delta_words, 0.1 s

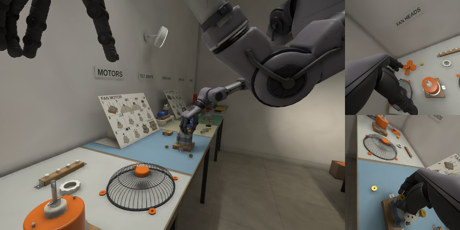R 102 255 833, 0 100 0, -92 -1 -40, 15, tips 16 33 124, 22 63 124, 5 64 125, -11 40 59, -27 38 54. L -144 -34 236, 0 100 0, 100 0 4, 96, tips 15 12 123, 26 -105 124, 5 -106 125, -16 -106 122, -40 -102 103. Base. Camera 360, 1 20 98, 100 -5 0

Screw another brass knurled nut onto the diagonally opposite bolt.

R away 1 ccw 6 close 2t500501500i500499499m500500500r500500499l500500500 L right 0 B500500500
